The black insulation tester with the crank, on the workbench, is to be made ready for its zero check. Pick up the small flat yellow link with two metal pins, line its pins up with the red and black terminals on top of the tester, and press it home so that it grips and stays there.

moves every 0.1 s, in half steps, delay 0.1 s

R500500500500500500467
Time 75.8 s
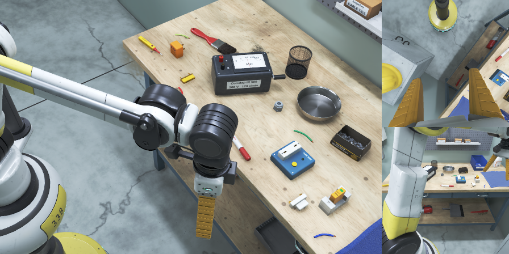C550 R504712372500600500519500598111e399633407

R499502510500496500500
R499508528500492500500
R496516558500482500500
R495522590500470500500
R492528611500460500500
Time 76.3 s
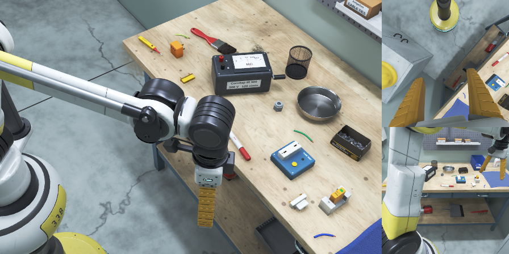C550 R503714381500600499509501600091e398632409

R491532621501454501500
R493532622501452501500
R493532622501452501500
R491534621503450500500
R491534621503448500500
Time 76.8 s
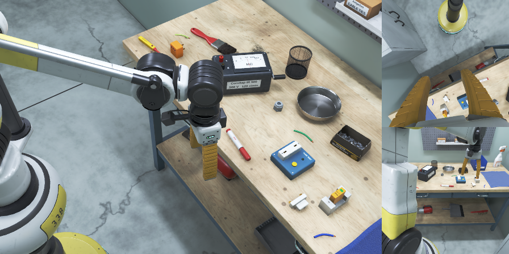C550 R501723413500600499466501594078e395630417

R491534621503446500500
R492534624501444501500
R492536624501444501500
R491534618503446500500
R491536621503444500500
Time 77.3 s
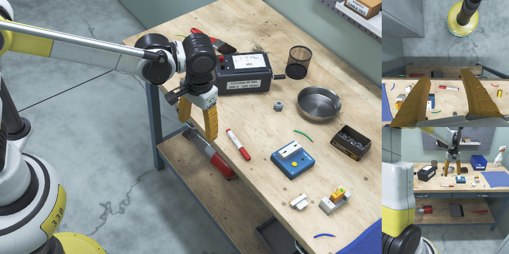C550 R499731442500600499428501570078e397631424

R492538624501444501500
R492540624501446501500
R493538622503446500500
R493538622503446500500
R494540618501450501500
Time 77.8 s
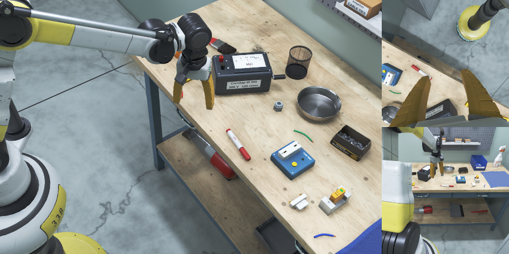C550 R497742478501600499402501521078e404636435

R493544622501450501500
R493544619503452500500
R493544617503454500500
R493546619503456500500
R494550618503460500500
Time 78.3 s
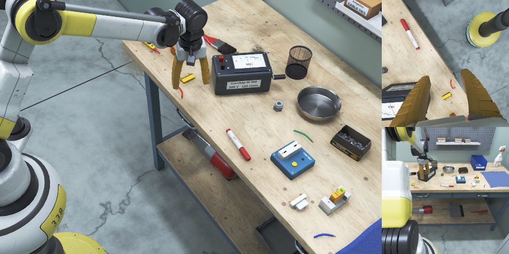C550 R495754510500600499403500476078e413645451

R495554616503462500500
R495556611503466500500
R496562609501470499500
R499568598501478499500
R503568578503486500500
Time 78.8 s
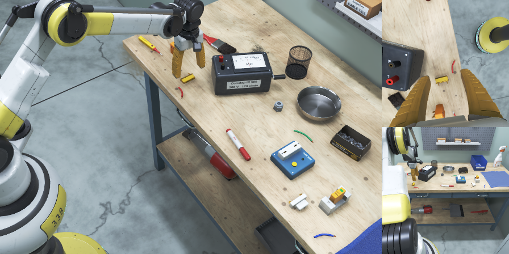C550 R493768538500600499414500449078e419662469

R506560551
R506544527
R503524508
R503508500500500500500
hold
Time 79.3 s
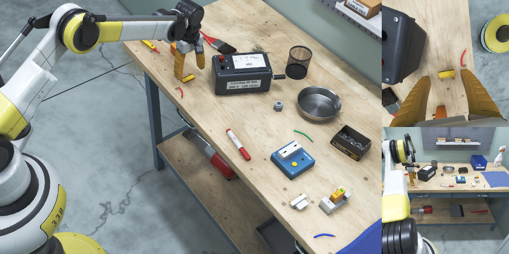C550 R494781550500600500418500443078e423676478

hold
hold
hold
R496514502
R490528502
R490534502
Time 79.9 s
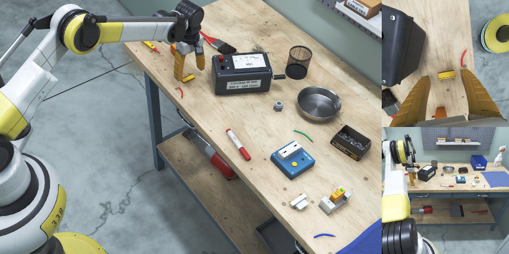C550 R494783550500600500418500443078e424676478

R493532502
R499524501500502500500
R500520500
R500512500
R500506500
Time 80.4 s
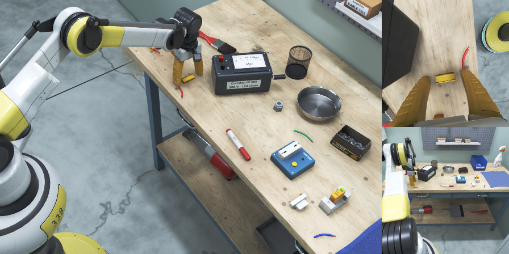C550 R493790550500600500417500444078e424680479

hold
R500502500
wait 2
R500500500500500500460
R500502500500500500460
R500502500500500500460
hold
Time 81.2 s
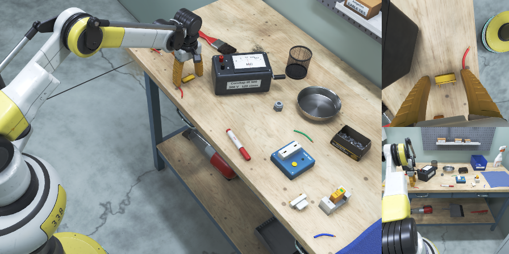C550 R493791550500600500417500444078e424680480

R500502500500500500460
R500502500500500500490
R500502500500500500490
R500504500500500500490
hold
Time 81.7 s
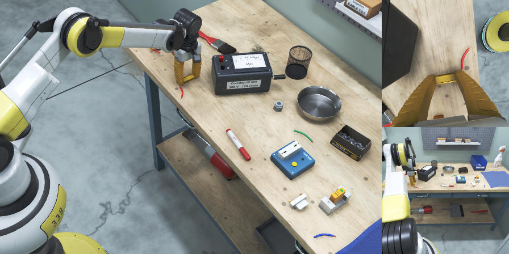C550 R493791550500600500417500444050e424680480

hold
hold
hold
hold
R500486500
R499466499498498496500
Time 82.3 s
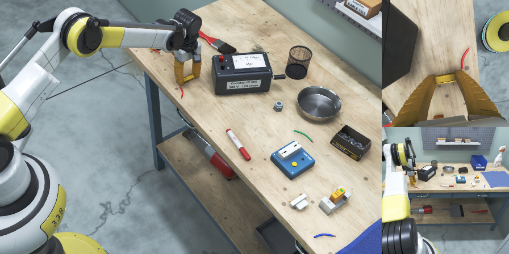C550 R493791550500600500417500444050e424680480

R503444497495490479500
R508432494489482461500
R512434495484476448500
R518442495482472442500
R522448493481470440500
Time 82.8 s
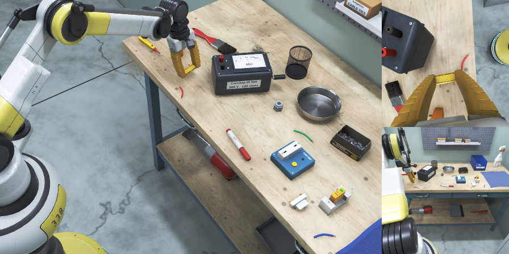C550 R494777549524597495426515434050e416667478

R524450494481470440500
R527450494482470439500
R527454494481470440500
R528456493478470440500
R529456494475470441500
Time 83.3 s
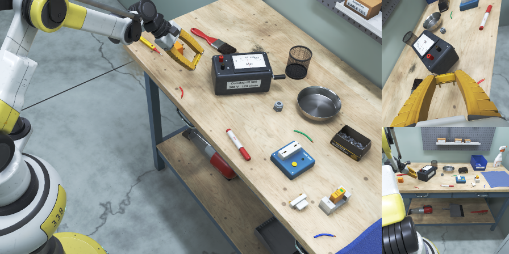C550 R501764547572569495461533414050e405659478

R534456492475472441500
R536456492474474442500
R543456490468476442500
R548458489467480447500
R556468485470486455500
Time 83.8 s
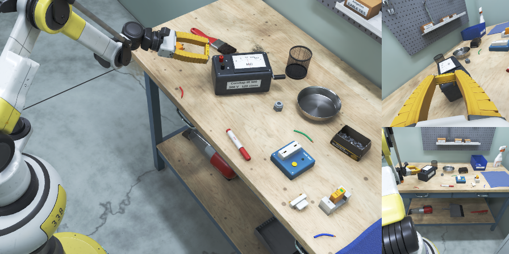C550 R510752545597524505500520402050e407664482

R559482485475492465500
R545502489485498478500
R521518495
R508518497
hold
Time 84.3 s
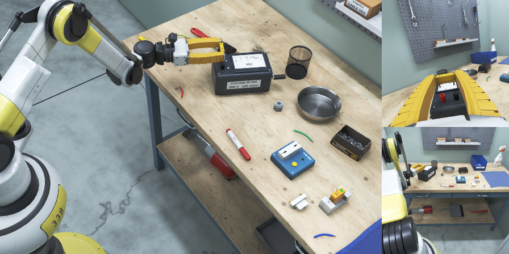C550 R522749543600499510510500400050e416674483

R500504500
hold
hold
hold
R500508500499502501500
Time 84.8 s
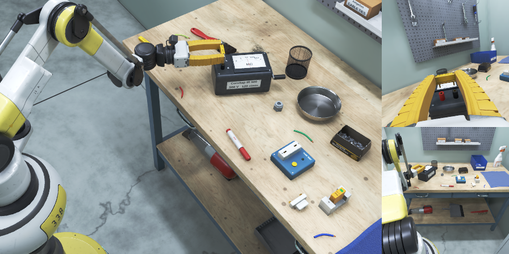C550 R522750543600500509509501400050e416675484

R501514501
R503516503
R501514501
R500512500
R499510501
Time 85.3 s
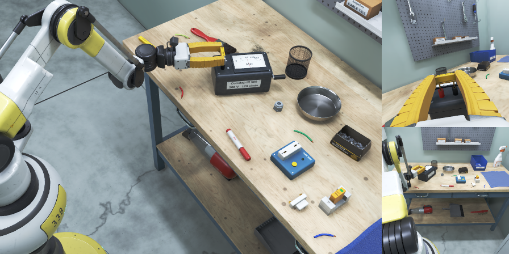C550 R522753543600500509509500400050e417678485

R500508500
R500506500
hold
hold
hold
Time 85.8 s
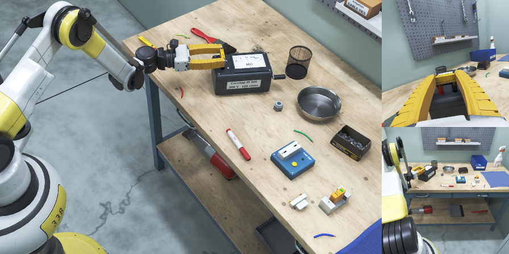C550 R522755543600500509509500400050e417679485

R499504499
R500508500
R500512500
R500512500
R500510500
R500510500
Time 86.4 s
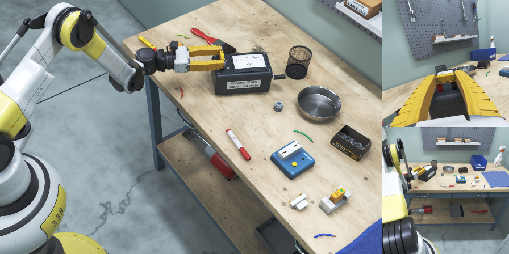C550 R522758543600500509509500400050e418681486

R500512500
R500516500499500501500
R500518500
hold
R500518500
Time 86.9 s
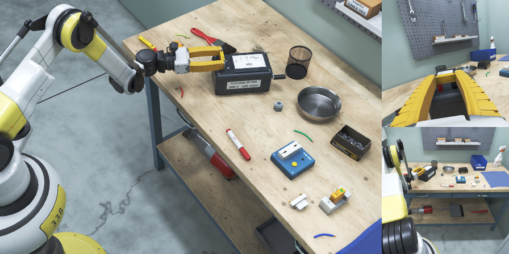C550 R522758543600499509509500400050e418682486

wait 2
R500512500
R500508500
R500504500
R500500500
R500498500
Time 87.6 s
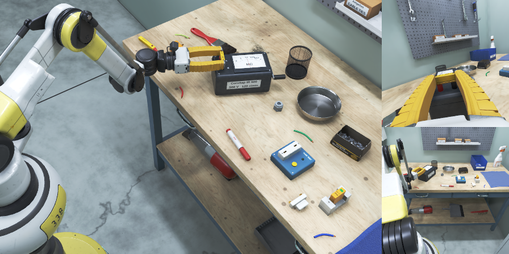C550 R522758543600500509509500400050e418681486

hold
hold
R500498500500500500530
hold
hold
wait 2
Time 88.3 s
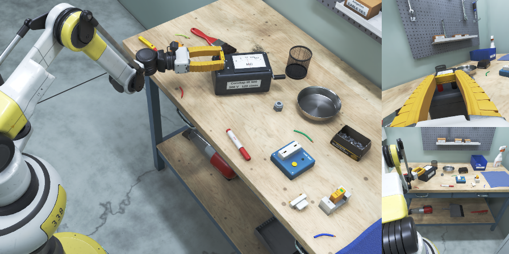C550 R522758543600500509509500400054e418681486

hold
R500500500
hold
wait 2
R494488500
R486472498
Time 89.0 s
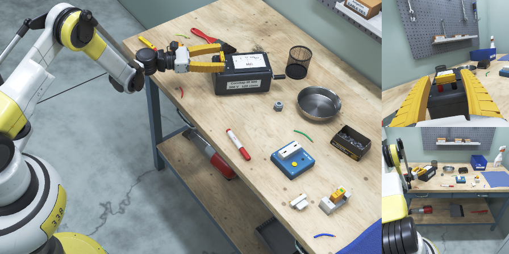C550 R522757543600500509509500400078e418681486

R469450496
R456436495
R447436496
R449446494
R463462496
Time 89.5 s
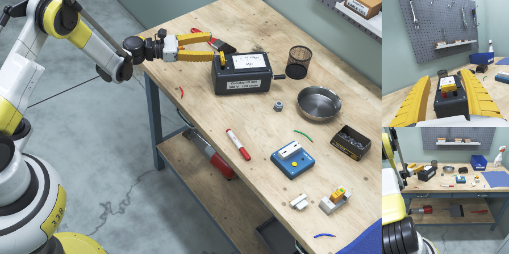C550 R512743542600501509509500400078e410668483

R476478497
R490490499
hold
hold
R500502500
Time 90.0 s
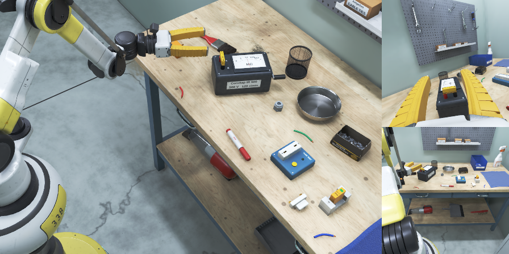C550 R507739541600500509509500400078e406662481

hold
hold
hold
hold
hold
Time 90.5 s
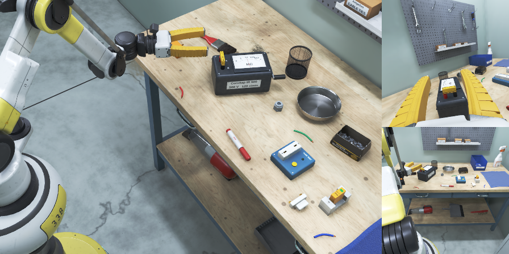C550 R507739541600500509509500400078e406663481

hold
hold
hold
hold
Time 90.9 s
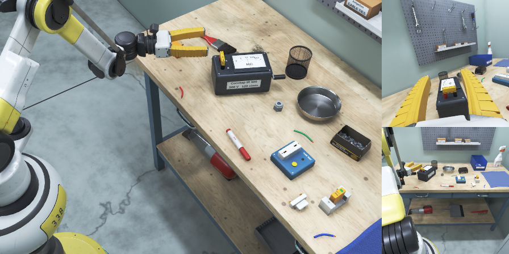C550 R507739541600500509509500400078e406663481

hold
hold
hold
hold
hold
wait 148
done
